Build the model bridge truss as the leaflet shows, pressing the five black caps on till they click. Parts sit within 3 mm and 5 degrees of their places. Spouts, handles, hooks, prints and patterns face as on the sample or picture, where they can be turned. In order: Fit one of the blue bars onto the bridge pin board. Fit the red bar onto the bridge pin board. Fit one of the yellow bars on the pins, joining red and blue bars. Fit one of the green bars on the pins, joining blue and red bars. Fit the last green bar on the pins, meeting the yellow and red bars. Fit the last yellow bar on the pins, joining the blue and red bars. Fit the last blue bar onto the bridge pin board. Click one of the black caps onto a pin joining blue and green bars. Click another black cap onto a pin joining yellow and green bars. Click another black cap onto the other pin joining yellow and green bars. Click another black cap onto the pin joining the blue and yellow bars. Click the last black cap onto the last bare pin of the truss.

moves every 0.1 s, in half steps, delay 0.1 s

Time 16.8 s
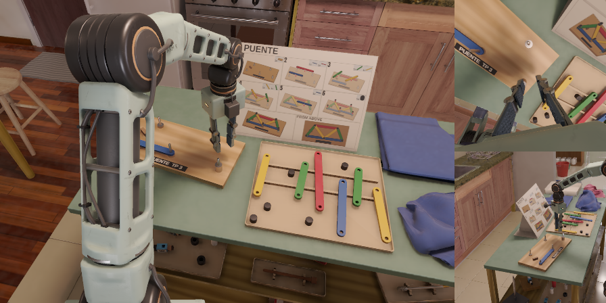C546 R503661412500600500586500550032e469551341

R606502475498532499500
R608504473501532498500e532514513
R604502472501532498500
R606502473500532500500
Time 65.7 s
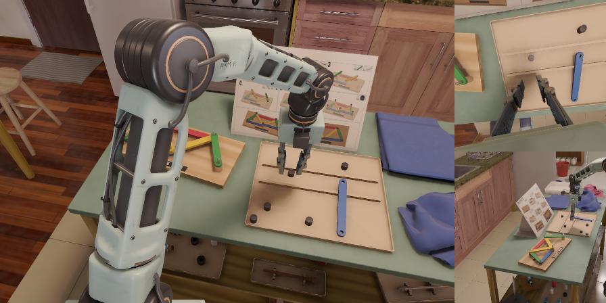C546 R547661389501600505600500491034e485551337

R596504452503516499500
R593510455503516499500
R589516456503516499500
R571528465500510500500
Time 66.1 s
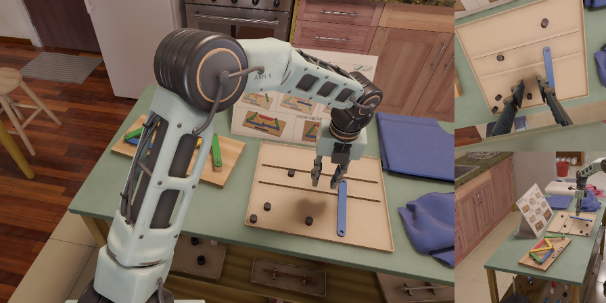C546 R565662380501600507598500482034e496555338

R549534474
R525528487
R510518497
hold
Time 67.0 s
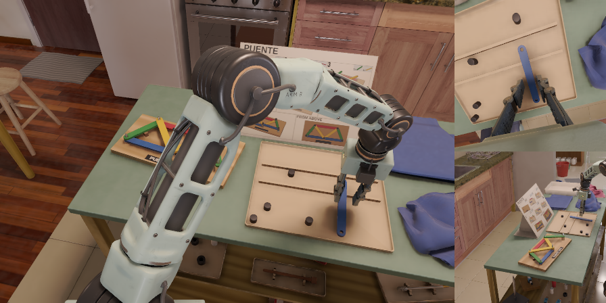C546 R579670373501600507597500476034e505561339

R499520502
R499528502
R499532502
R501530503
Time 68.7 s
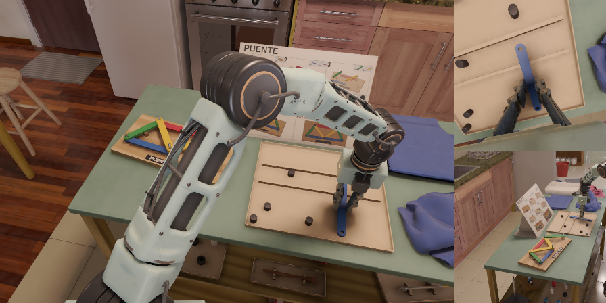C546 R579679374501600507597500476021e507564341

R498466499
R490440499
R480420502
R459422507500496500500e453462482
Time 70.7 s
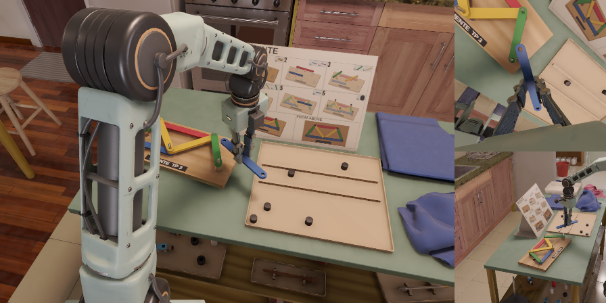C546 R510657399500600502575499566021e474545330

R415500533498464499500e471502511
R427500528498464499500
R441502524497464501500
R451504519499466502500
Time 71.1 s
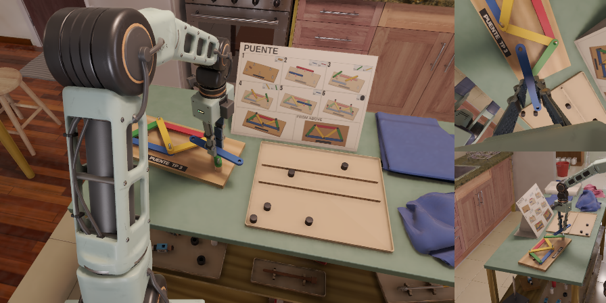C546 R493657406501600500553500585021e469545332

R454506518499470502500
R447510520500482500500
R446516522
R461516514
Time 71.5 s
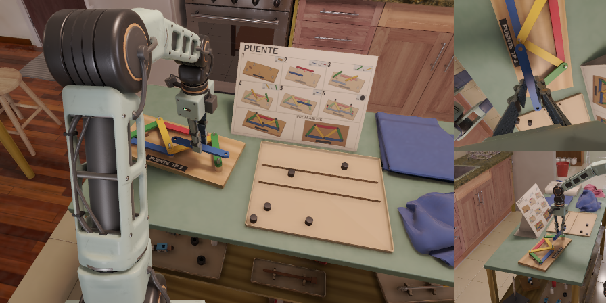C546 R483658410500600499537501593021e467547334

R483514507
R495508503
hold
hold
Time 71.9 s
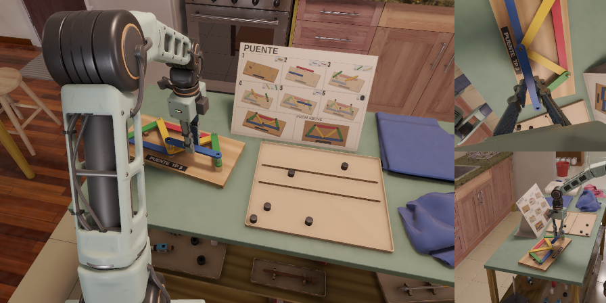C546 R478661412500600500537500593021e465548337

hold
R500508500
R502516501
R502522501
R500522500
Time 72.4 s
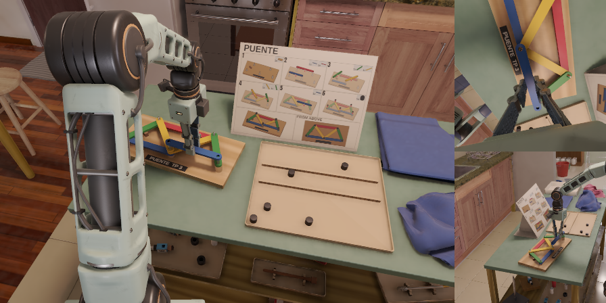C546 R478663412500600499537500593021e465549337

R498522499
R500520500
R500512500
R500504500
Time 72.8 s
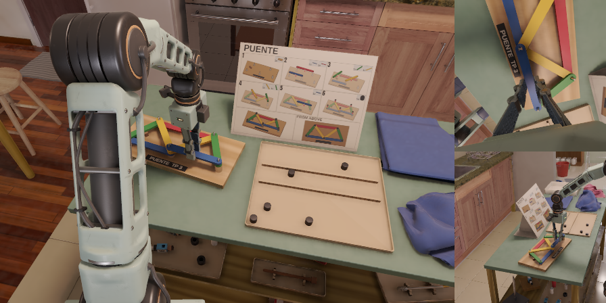C546 R478668412500600499537500593021e465550340

R500500500
hold
R500500500500500500510
hold
hold
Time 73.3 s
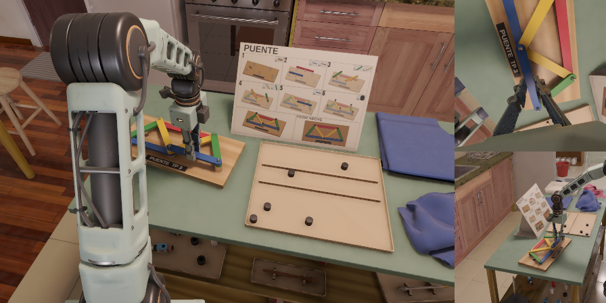C546 R478668412500600500537500593023e465550340

hold
R500498500
R500486500
R505472497
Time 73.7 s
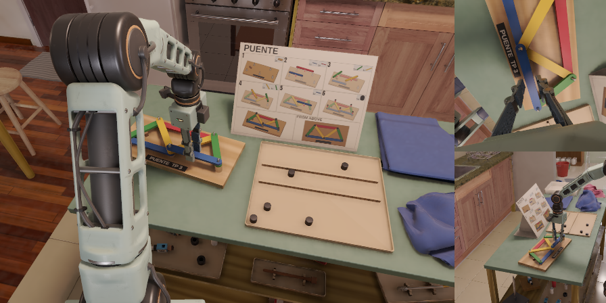C546 R478668412500600499537500593031e465550340

R523462482500504500500
R544464469500510500500
R559478457500520500500
R568492449500530500500
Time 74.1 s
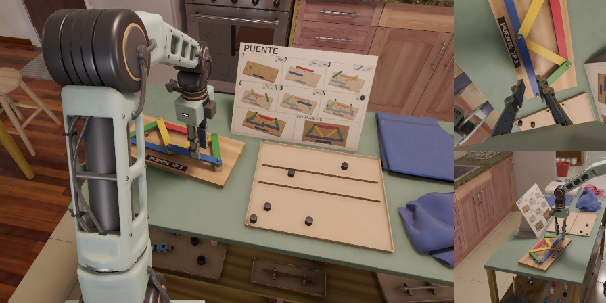C546 R485661407500600500542500591031e467547334

R576500443500534500500
R587504436498534499500
R587506436497532501500
R585504436500532500500
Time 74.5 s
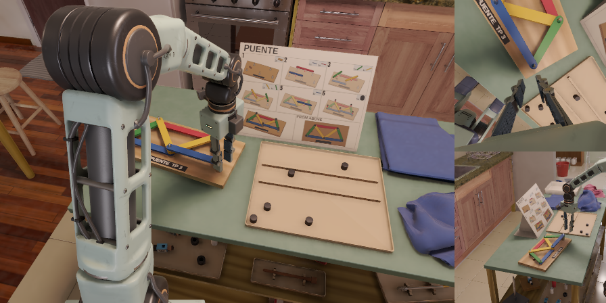C546 R500661396500600500561500579031e471543327

R579504442500534500500
R575508447498534499500
R567514453498530499500
R556518458498526499500
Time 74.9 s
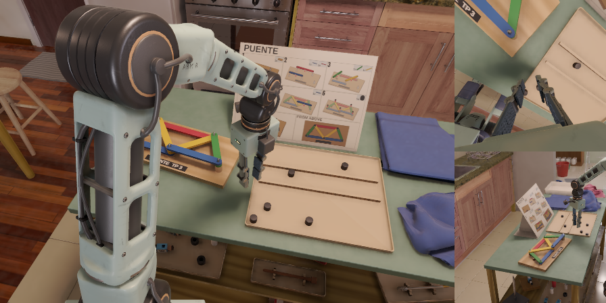C546 R519662382499600500581501559031e476542324

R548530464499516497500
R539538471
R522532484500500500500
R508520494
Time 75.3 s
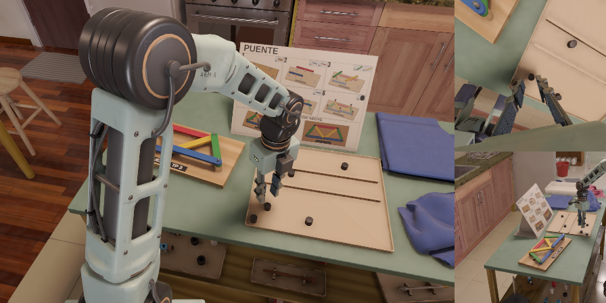C546 R529669374500600499586501550031e480544326

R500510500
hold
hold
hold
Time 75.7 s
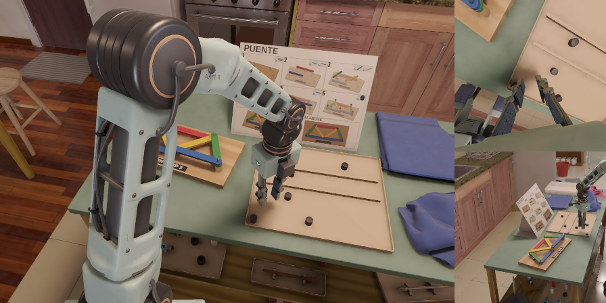C546 R529671374499600499586501550031e481545327

hold
hold
R508500503500504500500
R516500508500510500500
R530498517500518500500e504514525
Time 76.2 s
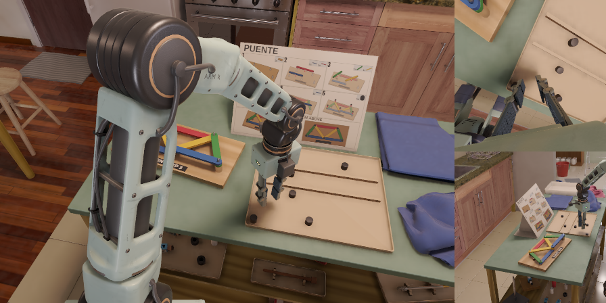C546 R529671374500600499587501550031e481545327

R542496525500526500500
R549496531500530500500
R551498530500532500500
R543498523501526498500
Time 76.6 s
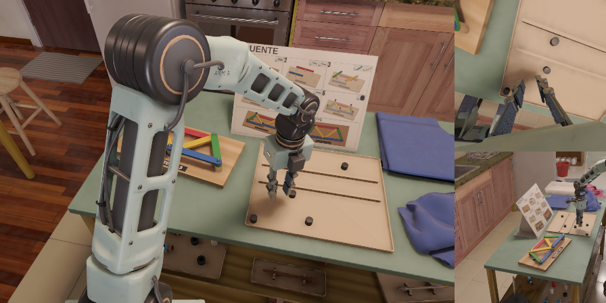C546 R538670379499600499594501533031e484549334

R528500516501520498500
R518502508
R509506505500504500500
hold
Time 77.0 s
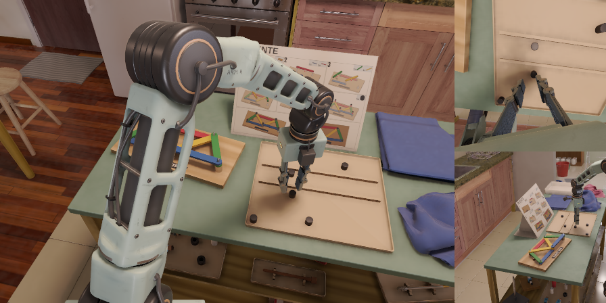C546 R545670383500600499598500518031e487552338

hold
R500500500
hold
R502500501
R502498501500504500500
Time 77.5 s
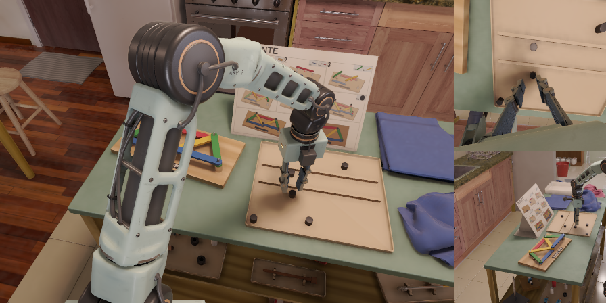C546 R546671383500600499598500518031e487553339

R502498501500510500500
R505498504500520500500
R507498504500528500500
R507498504500528500500
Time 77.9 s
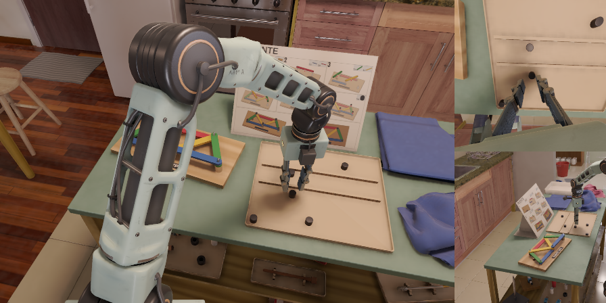C546 R546670384500600499600500510031e487553339

R505498504500522500500
R503502503500514500500
R501506503
hold
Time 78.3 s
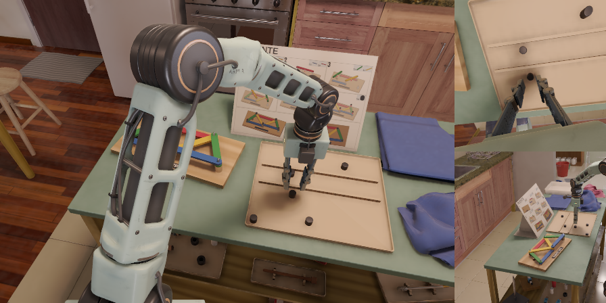C546 R547670384500600499600500492031e487554341

hold
hold
R500510500
R500520500
R500528500
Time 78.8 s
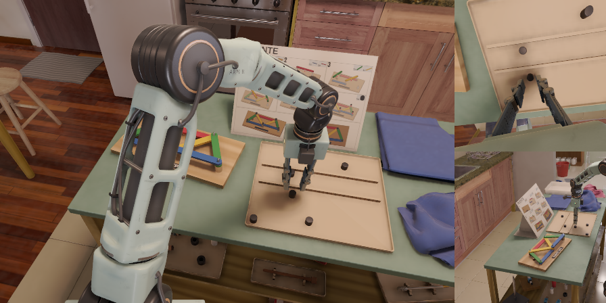C546 R548671385500600499600500492031e487555342

R500532500
R501530498500502500500
R503522499
R500512500
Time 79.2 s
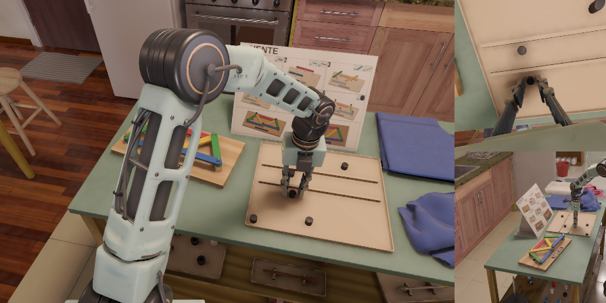C546 R547677385499600499600500492031e489557344

hold
R500500500
R500498500500500500469
hold
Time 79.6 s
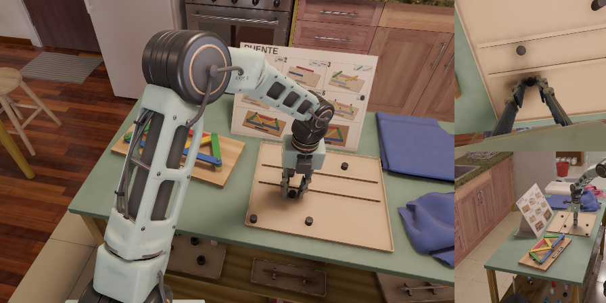C546 R548679385500600499600500491031e489558345

hold
hold
hold
hold
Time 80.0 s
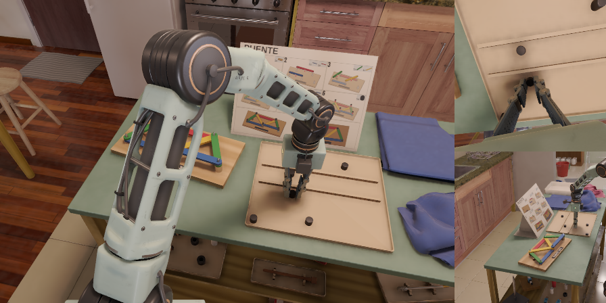C546 R548679385499600499600500491019e489558345

hold
hold
R500486500
R500466500
R493438502
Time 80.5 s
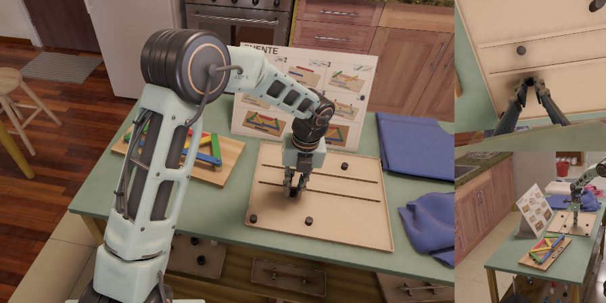C546 R548678385500600499600500491018e489557344

R483418507
R459418516500496500500
R434428526500494500500
R413454532500492500500
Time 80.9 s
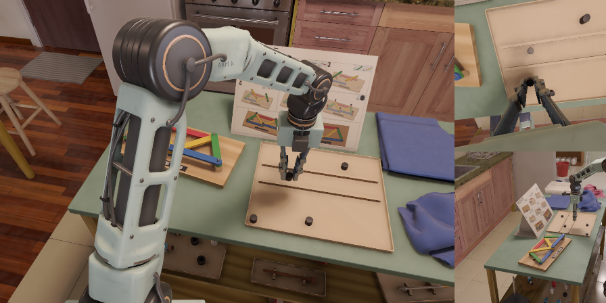C546 R543662386500600500600500493018e483551337

R403478537499488502500e453484488
R398494539499488502500e455492495
R400500540500490500500
R398504539500488500500
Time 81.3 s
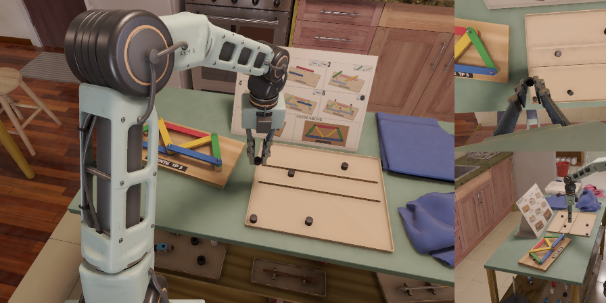C546 R520656395500600500600500501018e473547333

R401506538499486502500
R414512534499490502500
R432516526
R459518516
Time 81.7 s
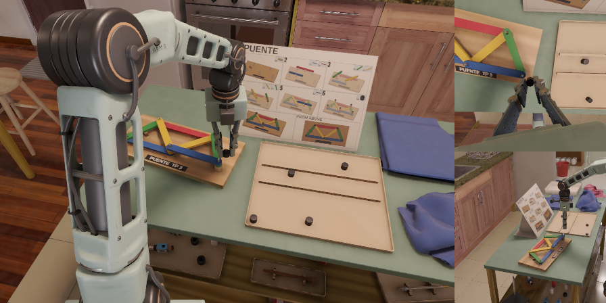C546 R500658403500600499600500509018e466547334

R481516506
hold
R500502500
hold
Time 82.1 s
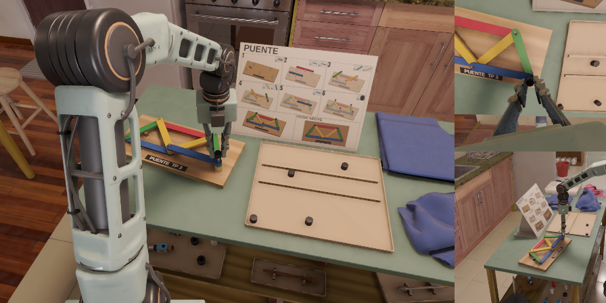C546 R496660405500600499600500509018e464547335

hold
R502506501
R502514501
R500516500
R500514500
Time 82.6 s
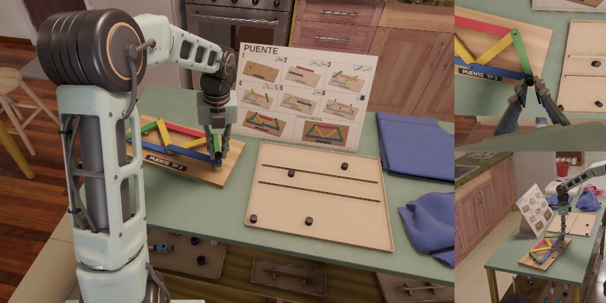C546 R496662405500600499600500509018e464548336

R500514500
R500516500
R500518500
R500518500
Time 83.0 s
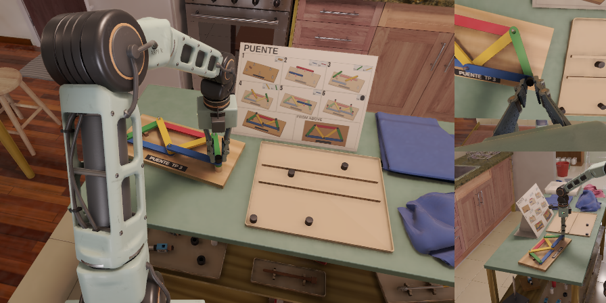C546 R496665405500600499600500509018e464549337

R500526500
R500530500
R499530502
hold
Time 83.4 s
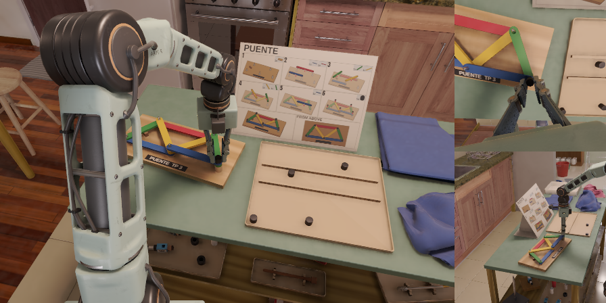C546 R496665405500600500600500509019e465549338

hold
hold
R499520502
R500512500
R500504500
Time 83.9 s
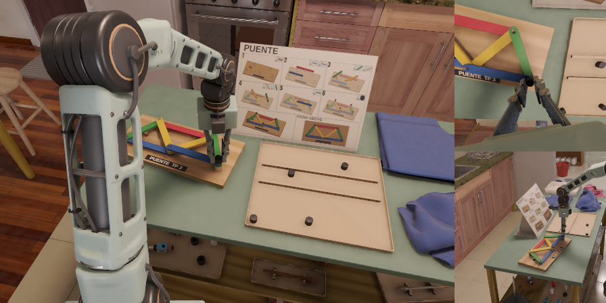C546 R496665405500600500600500509018e464549338

R500498500
R500496500
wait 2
R500500500
hold
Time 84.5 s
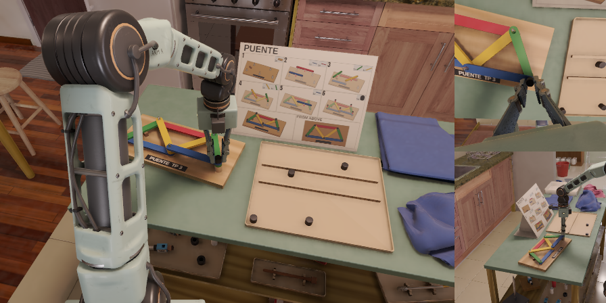C546 R496665405500600500600500509018e464549337

hold
hold
R500500500500500500513
hold
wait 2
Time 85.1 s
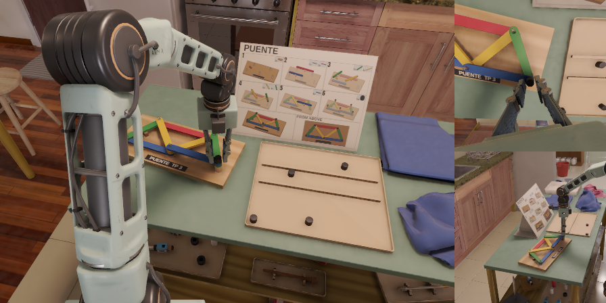C546 R496665405499600500600501509025e465549337

R500494500
R500480500
R513472492
R541478472500504500500
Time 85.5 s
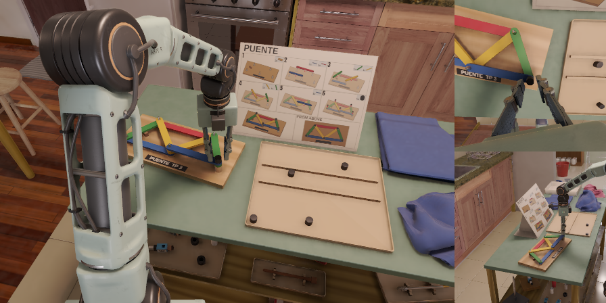C546 R496662405500600500600500509032e464548336

R567488453500508500500
R581496443500510500500
R586502440498512499500
R588502439498512499500
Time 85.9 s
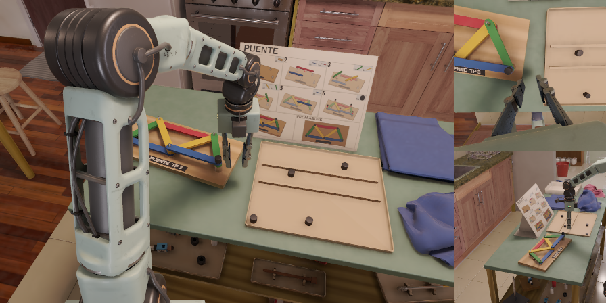C546 R509660396500600500600500504032e469545331

R588504439500512500500
R586504440500510500500
R583504442498510499500
R586506440499512497500
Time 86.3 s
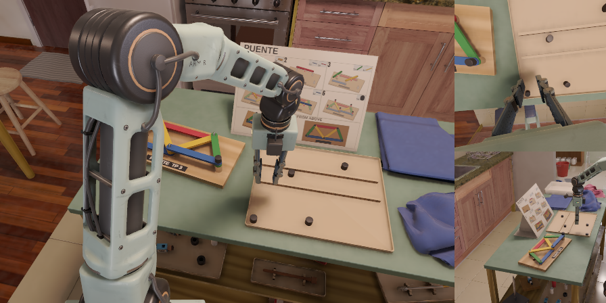C546 R528661382499600500600501495032e476545329

R586508440501512498500
R583516442500514500500
R577524446500512500500
R557534462
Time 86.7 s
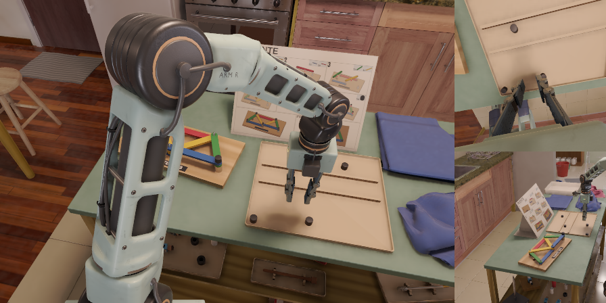C546 R546663369499600500599501486032e484546329

R536536476499502497500
R516528489e509514518
R505516497
hold
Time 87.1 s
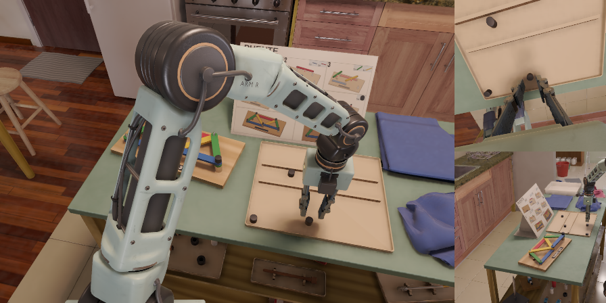C546 R555670363499600499599501483032e490550333

hold
R498500499
hold
R500504500
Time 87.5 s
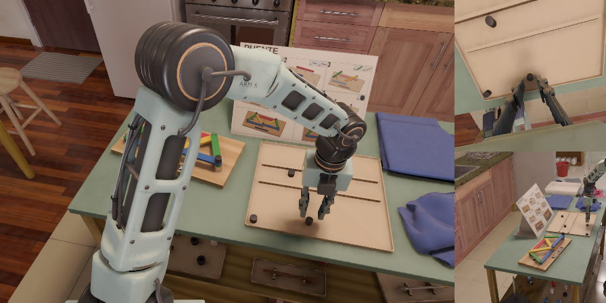C546 R555671363500600499599500483032e490550333

R499512502
R500522500
R500530500
R500532500
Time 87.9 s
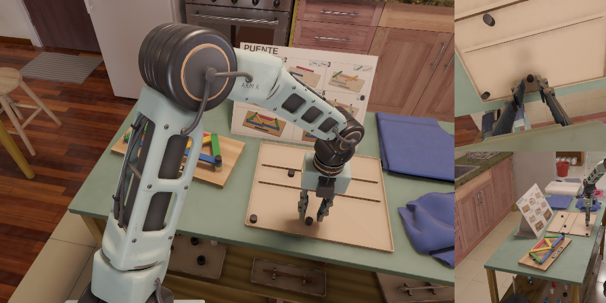C546 R555674363500600499599500483032e491551334

R500528500
R500520500
hold
hold
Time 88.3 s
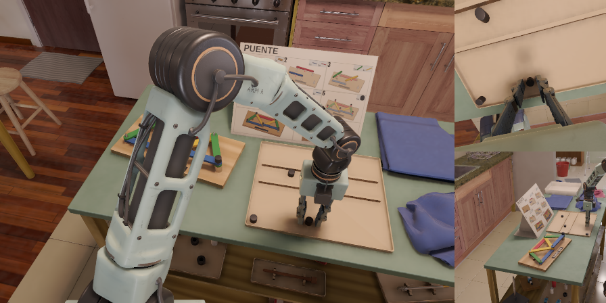C546 R555679363500600499599500483032e493553336

R500500500500500500468
hold
hold
hold
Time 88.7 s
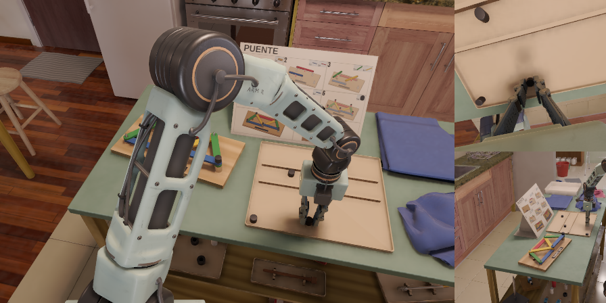C546 R555680363500600499599500483019e493554337

hold
hold
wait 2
R500484500
R500466500
